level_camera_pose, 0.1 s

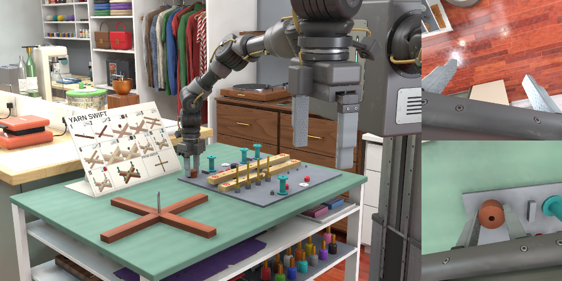R -78 571 1823, 0 100 0, 63 0 78, 38. L 149 179 674, 0 100 0, 30 0 -95, 110. Base. Camera 600, 0 24 97, 100 1 0
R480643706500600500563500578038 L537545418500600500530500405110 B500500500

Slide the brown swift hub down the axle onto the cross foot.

R480639705500600500563500578028
